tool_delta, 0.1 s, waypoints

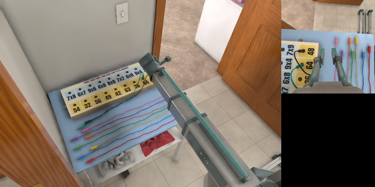R 151 908 851, 44 84 30, 57 0 -82, 22. Base. Camera 1030, 2 78 63, 100 -2 0

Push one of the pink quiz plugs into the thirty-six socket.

R486527529497530505500 B500500500
